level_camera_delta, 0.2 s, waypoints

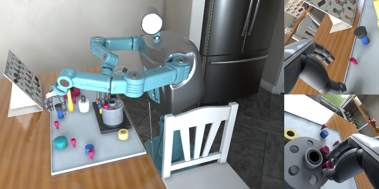R -196 660 1114, -3 100 -3, -37 -4 -93, 18, tips 15 29 124, 21 62 126, 3 62 126. L -404 644 1000, 0 100 0, 92 -1 -39, 61, tips 15 -9 125, 22 -84 125, 4 -84 126. Base. Camera 804, 0 49 87, 100 0 0

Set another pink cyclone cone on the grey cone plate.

R500499500500500500502t500499500i500502500m500502500 L488524517500494500501t500500500i500500500m500500500 B500500500
